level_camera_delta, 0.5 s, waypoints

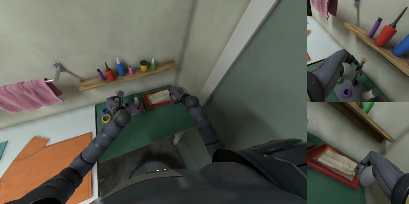R 126 575 479, -19 91 37, -27 -41 87, 0, tips 21 44 80, 18 48 124, 6 44 74, -10 40 66, -23 39 59. L -213 496 400, 13 53 84, 99 0 -15, 3, tips 16 -35 124, 16 -61 125, 6 -45 63, -11 -43 56, -22 -42 51. Base. Camera 652, 0 81 59, 100 0 0

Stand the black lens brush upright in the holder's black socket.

R500500500500500500500t500500501i500499500m500500501r500500501l500500500 L515552529500502500497t500490497i501508498m500500500r500500500l500500500 B500500499
